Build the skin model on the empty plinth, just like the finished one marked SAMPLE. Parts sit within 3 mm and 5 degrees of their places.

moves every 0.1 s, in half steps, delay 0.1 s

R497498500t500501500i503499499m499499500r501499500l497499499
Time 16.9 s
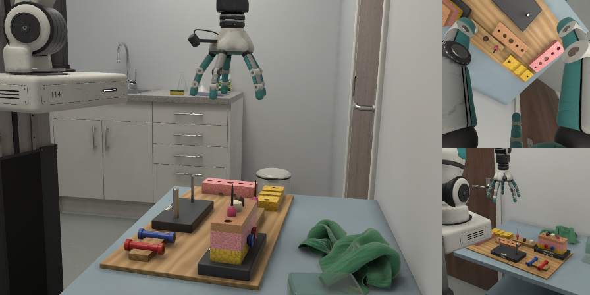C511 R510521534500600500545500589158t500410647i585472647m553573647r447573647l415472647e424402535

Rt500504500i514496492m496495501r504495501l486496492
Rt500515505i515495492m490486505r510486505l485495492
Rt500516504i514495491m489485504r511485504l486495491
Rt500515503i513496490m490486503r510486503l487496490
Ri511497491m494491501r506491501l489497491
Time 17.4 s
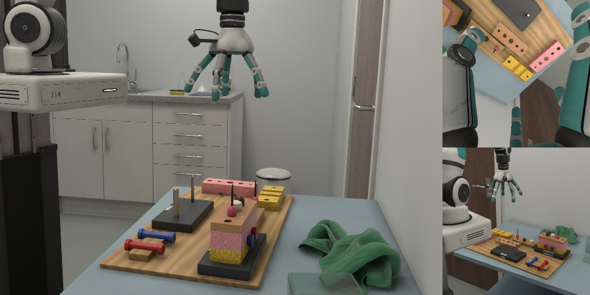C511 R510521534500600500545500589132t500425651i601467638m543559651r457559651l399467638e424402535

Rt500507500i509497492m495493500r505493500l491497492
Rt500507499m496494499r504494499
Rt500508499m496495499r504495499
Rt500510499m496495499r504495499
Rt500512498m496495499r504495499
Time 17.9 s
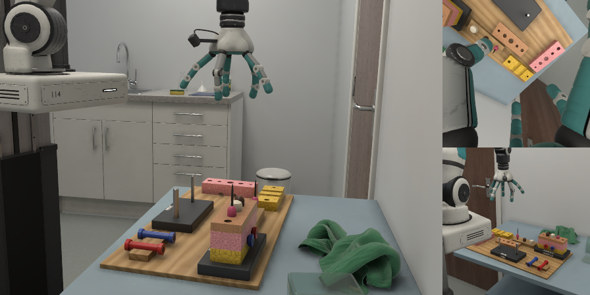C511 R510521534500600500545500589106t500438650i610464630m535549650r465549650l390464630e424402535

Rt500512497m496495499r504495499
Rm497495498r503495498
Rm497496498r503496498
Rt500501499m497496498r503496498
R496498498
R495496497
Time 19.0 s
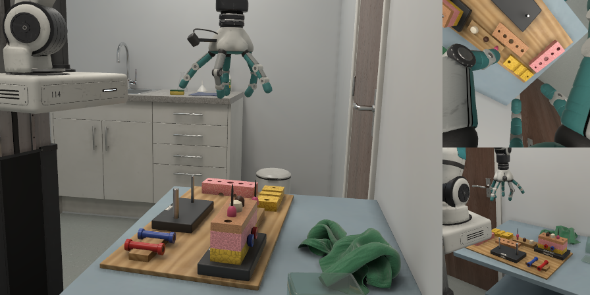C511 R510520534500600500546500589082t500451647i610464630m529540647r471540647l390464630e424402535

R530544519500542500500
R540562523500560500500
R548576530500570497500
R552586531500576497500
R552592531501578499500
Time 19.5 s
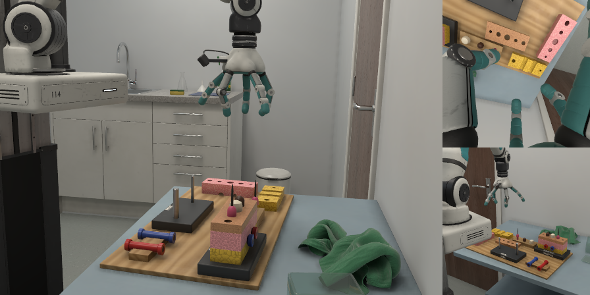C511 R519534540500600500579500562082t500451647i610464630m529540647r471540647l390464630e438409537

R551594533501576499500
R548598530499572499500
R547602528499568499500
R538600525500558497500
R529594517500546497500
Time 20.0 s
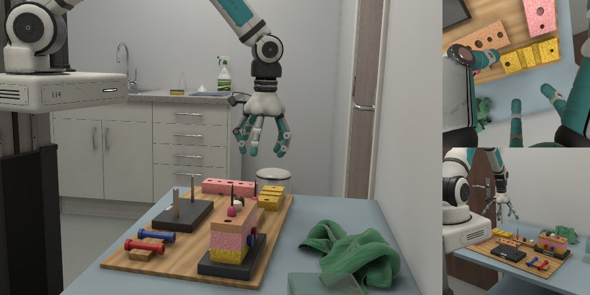C511 R533561548499600500600501497082t500451647i610464630m529540647r471540647l390464630e460427542

R516572509500528497500
R504546504501512499500
R499518501
R499504499
R499498499
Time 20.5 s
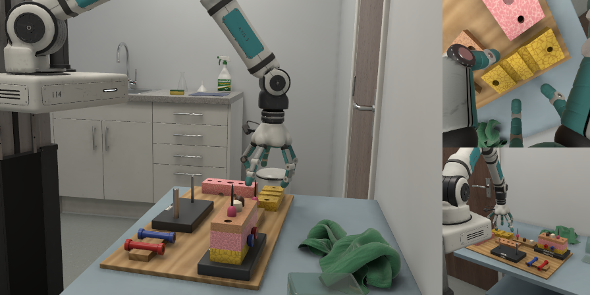C511 R538578551500600500596500474082t500451647i610464630m529540647r471540647l390464630e469440544

hold
R497498500
R499508501
R501522501
R505538503
R508546506
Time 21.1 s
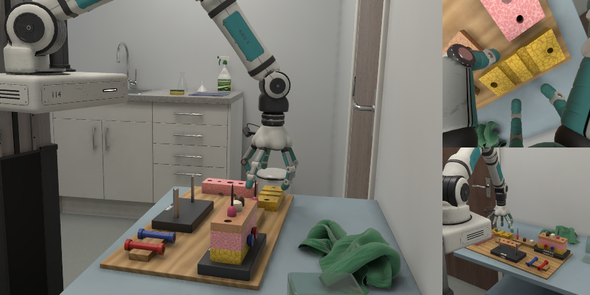C511 R538581551500600500597500474082t500451647i610464630m529540647r471540647l390464630e471442544

R504540504
R499528501
R497512500
hold
hold
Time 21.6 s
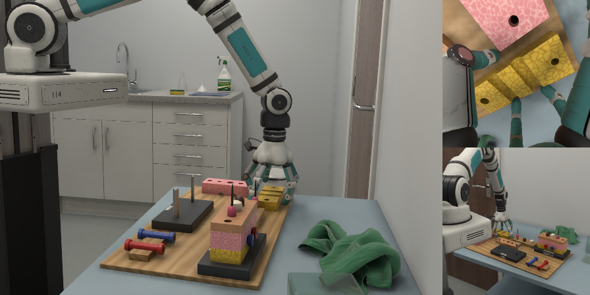C511 R539590552499600500597501474082t500451647i610464630m529540647r471540647l390464630e474449545

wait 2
Rt500511500m494491500r506491500
Rt500514500m493490500r507490500
Rm493490500r507490500
Rm494492500r506492500
Rt500506500m494492499r506492499
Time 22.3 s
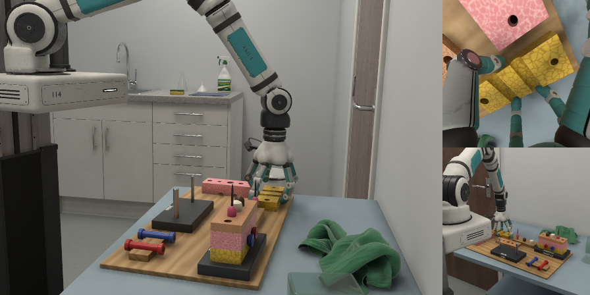C511 R540590552500600500597500474061t500462647i610464630m523532647r477532647l390464630e474449545

Rt500509499m492489498r508489498
Rt500512498m491487496r509487496
Rt500515496m491485494r509486494
Rt500518493r508486494
Rt500521490m493486494r507486494
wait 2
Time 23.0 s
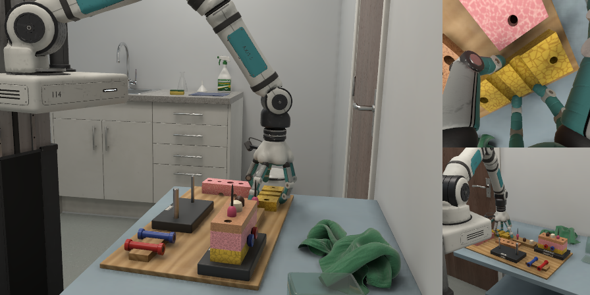C511 R540590552499600500597501474055t500462648i610464630m520528648r480528648l390464630e474449545

R497484500
R496464498
R490436495
R478414487
R456406472
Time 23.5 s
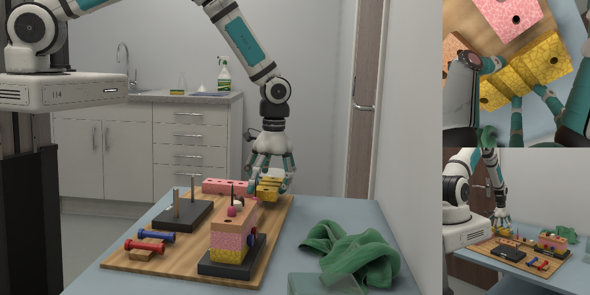C511 R538581552500600500597500474055t500463647i610464630m520529648r480529648l390464630e472444544

R433412458
R414432446
R403450439
R397468436
R396480435
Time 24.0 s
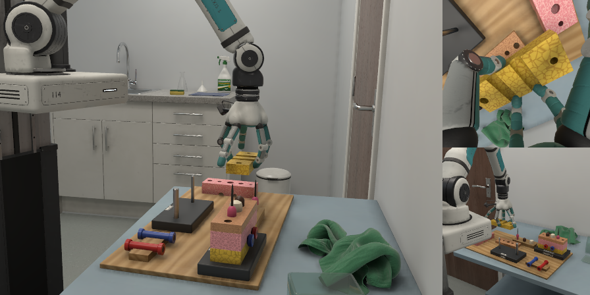C511 R518563539500600500597500474055t500463647i610464630m520529648r480529648l390464630e455422538

R393490434
R396498435
R404506441
R417510449
R441512464
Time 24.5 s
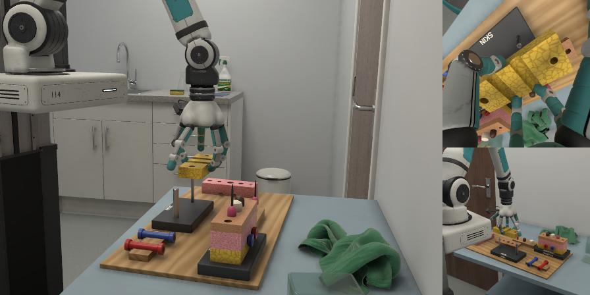C511 R491562522500600500597500474055t500463647i610464630m520529648r480529648l390464630e442411530

R464512478
R482508489
hold
hold
hold
R497502500499500499500
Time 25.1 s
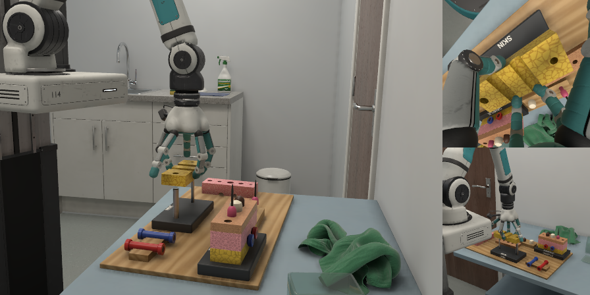C511 R485565517500600500597500474055t500463647i610464630m520529648r480529648l390464630e440411526

R500508500500502497500
R500514500500502497500
R499516499
hold
R497500500
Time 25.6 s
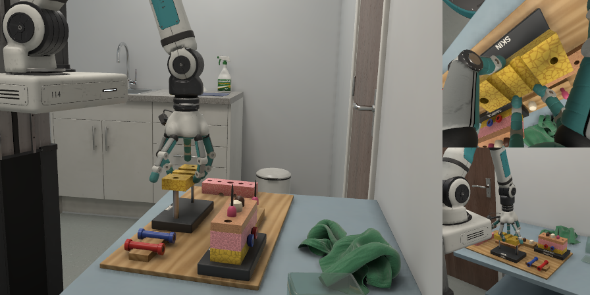C511 R485568518501600500596499473055t500463647i610464630m520529648r480529648l390464630e443412526

hold
hold
R499510499
R499524499
R499532499
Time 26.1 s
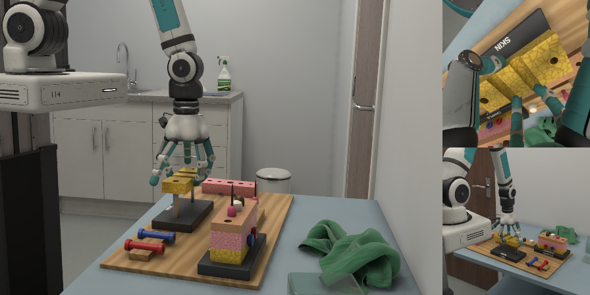C511 R485571518501600500596499473055t500463647i610464630m520529648r480529648l390464630e446414525

R497534500
R497536500
R497536500
R497532500
R499526499
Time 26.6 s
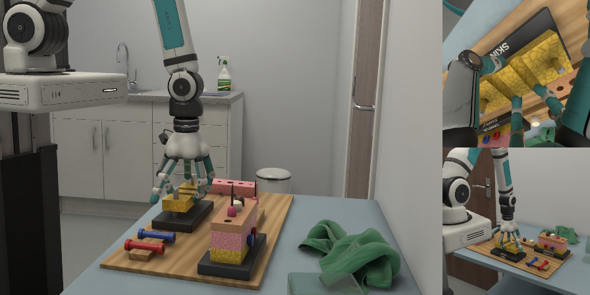C511 R485580518501600500596499473055t500463647i610464630m520529648r480529648l390464630e452420524

R499518499
R497512500
hold
hold
Rt500488500m507510500r493510500l505502505
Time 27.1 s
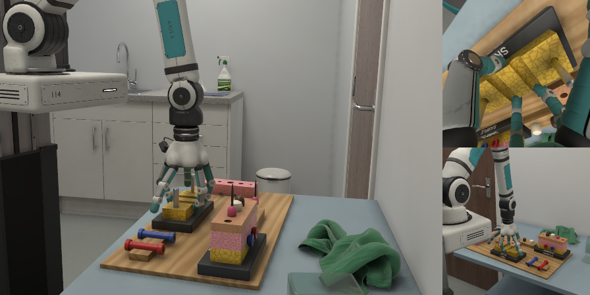C511 R485585518501600500596499473055t500463647i610464630m520529648r480529648l390464630e456424523

Rt500471502m508511501r489515503l508503507
Rt500471501m509512501r489515503
Rt500471498m508511500r489515501
R497500497t500471494m507509499r488515500
Rt500472492m505506498r488515499
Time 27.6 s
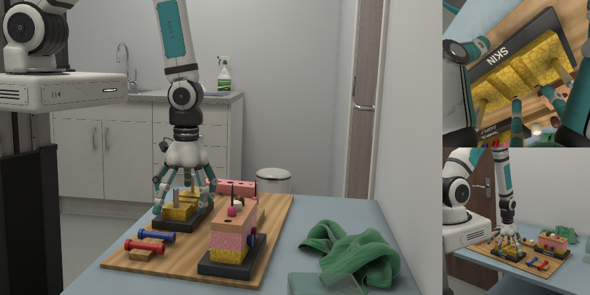C511 R485585518501600500596499473103t500429647i610464630m529542648r468546650l398467637e456424523

Rt500476492r488515498
Rt500483493r489515496
Rt500488495r489515495
Rt500491496m501500500r489515494
Rt500492497r489514493
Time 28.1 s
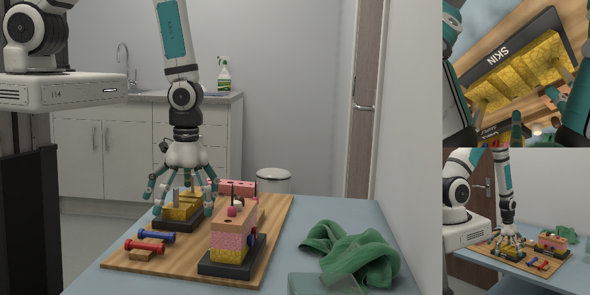C511 R485585517501600500596499473148t500396636i610464630m533547647r450569646l398467637e456424523

Rt500493497r489514492
R497494500t500493496r490514491
R497482500t500492494r490514489
R496464496500502500500t500492494r492511491
R491442481500514500500
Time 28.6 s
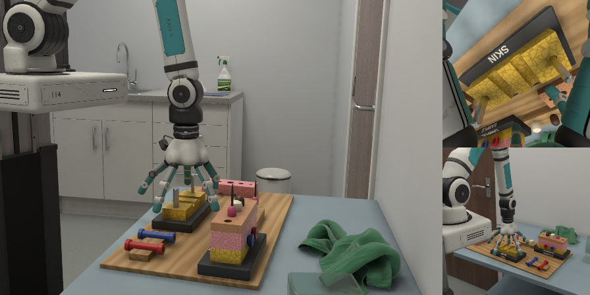C511 R485582517501600500596499473158t500384630i610464630m534546647r434590634l398467637e455423523

R485428460500530500500t500499498r498503497
R475440433501550501500
R468464413501566501500
R466492402501574501500
R466514402500574500500
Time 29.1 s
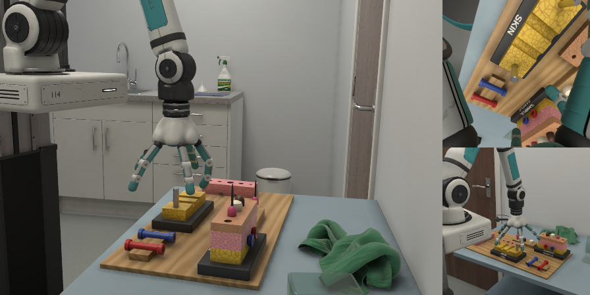C511 R479569499501600500572500430158t500381627i610464630m534546647r431595629l398467637e441413515

R471536413500566500500
R474550429499554501500
R481548455499534501500
R490538480499516501500
R497520494
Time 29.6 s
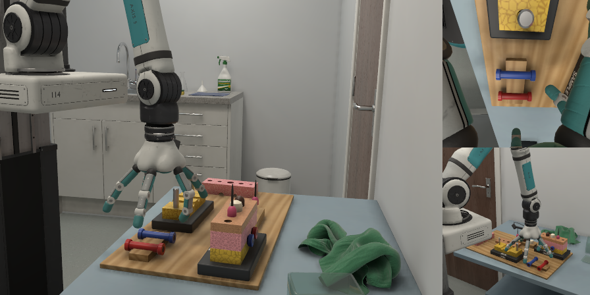C511 R474580483500600501537501407158t500381627i610464630m534546647r431595629l398467637e444420503

R497506500499500499500
hold
hold
R500498500
hold
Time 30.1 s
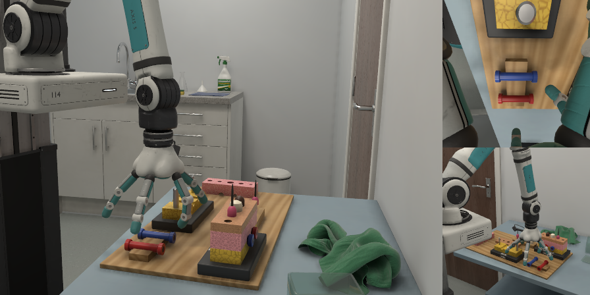C511 R474581483500600500536500407158t500381627i610464630m534546647r431595629l398467637e445422501

R500498500
R500498500
hold
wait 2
Rl514504508
Rl516505509
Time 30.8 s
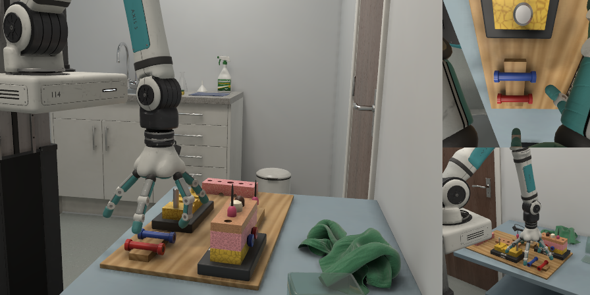C511 R474581483500600500537500407158t500381627i610464630m534546647r431595629l398467637e445422501

Rl517505509
Rl516505507
Rl513504504
hold
Rl506502501
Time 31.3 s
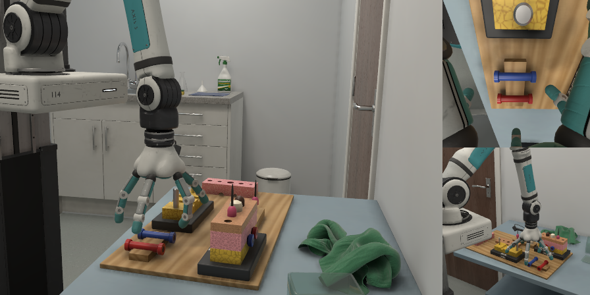C511 R474581483500600500537500407158t500381627i610464630m534546647r431595629l422475649e445422501

Rl506502501
Rl506502500
Rl506502500
Rl505502500
Rl506502499
Rl505502499
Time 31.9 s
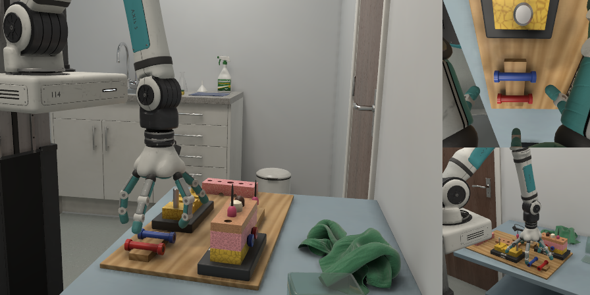C511 R474581483500600500537500407158t500381627i610464630m534546647r431595629l432478650e445422501

Rl505502499
Rl506502499
R497500500l506502499
Rl506502499
Rl505501498
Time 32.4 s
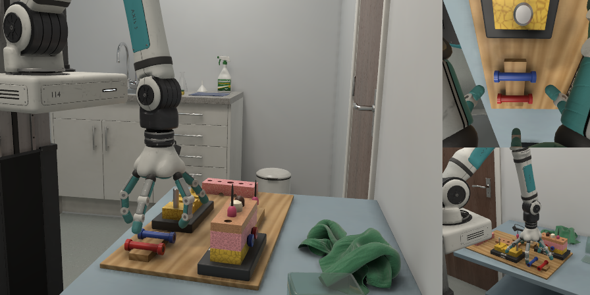C511 R474581483500600500537500407158t500381627i610464630m534546647r431595629l441481648e446422501

R497498500l503501499
hold
R497506500
R496524501
R496536501500502500500
R497538500
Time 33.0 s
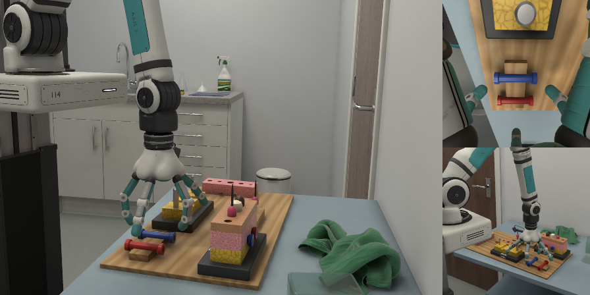C511 R474584483500600500537500407158t500381627i610464630m534546647r431595629l446482647e447424500

R497528500
hold
R499500501
hold
hold
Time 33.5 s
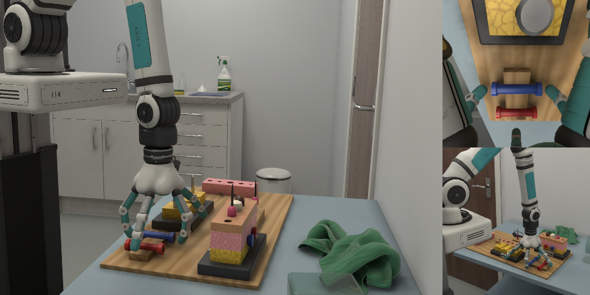C511 R473590483500600500536500407158t500381627i610464630m534546647r431595629l446482647e450429498

Rm492489500l514504500
hold
Rm493490500
hold
Rm495494499l506503499
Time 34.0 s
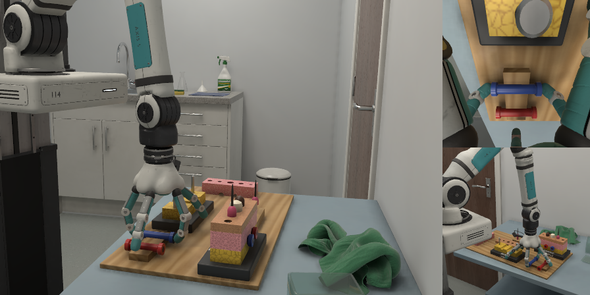C511 R473590483500600500536500407158t500381627i610464630m528538647r431595629l456485647e450429498

Rm492492498l508505498
Rm490489497l511507497
Rm488488496l513508496
Rm488488496l515510496
Rm487488496
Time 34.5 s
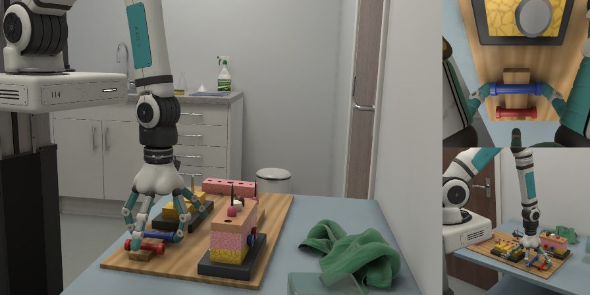C511 R473590483500600500536500407158t500381627i610464630m527536647r431595629l457485647e450429498

hold
hold
R497484500
R498468504
R503446519
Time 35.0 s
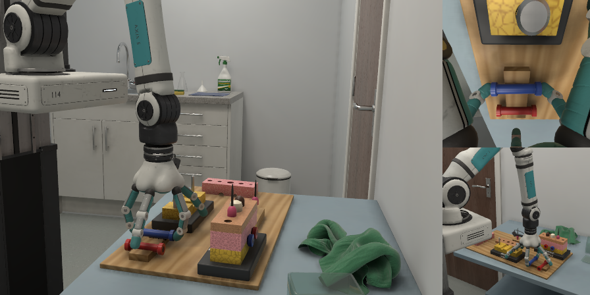C511 R473588483500600500536500407158t500381627i610464630m527536647r431595629l457486647e450428499

R509430537
R517420558
R523420574
R526428586
R527444591
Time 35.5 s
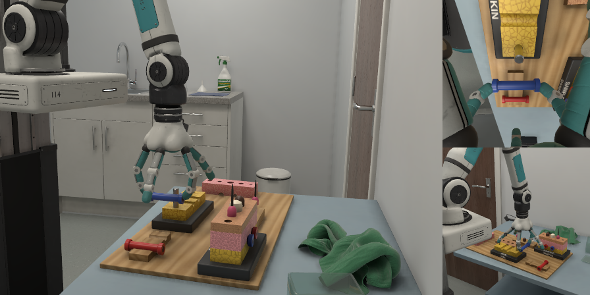C511 R478569497501600499536499407158t500381627i610464630m527536647r431595629l456486647e441414513

R525474582
R520506568
R514542549
R510562529
R504556513
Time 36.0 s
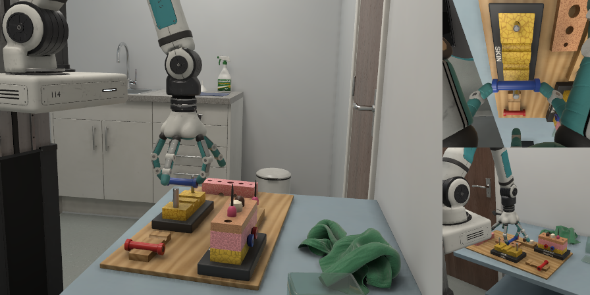C511 R484571516500600499536499407158t500381627i610464630m527536647r431595629l456486647e446415525

R500538506
R496518501
hold
hold
R499498499
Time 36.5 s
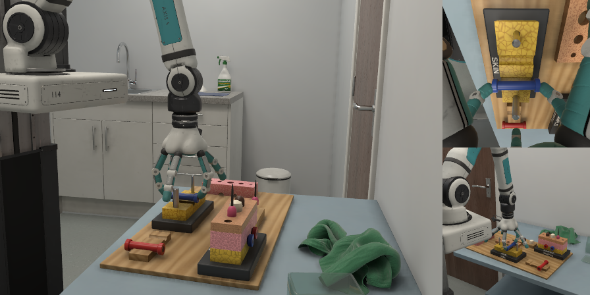C511 R484577517500600500536500407158t500381627i610464630m527536647r431595629l456486647e450418524

hold
hold
R497496500500502500500
R497496500500504500500
R499496499
R499498499501502501500
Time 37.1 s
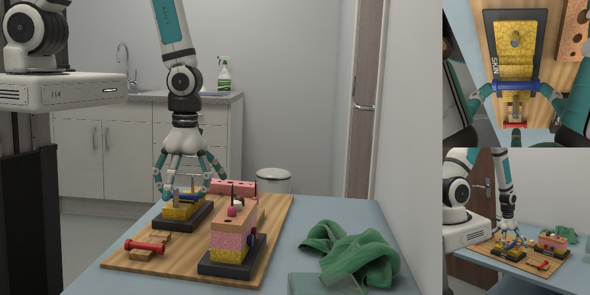C511 R484577517500600500534500406158t500381627i610464630m527536647r431595629l456486647e450418524

R499506499
R496514498
R497516500
R497514500
R499508499
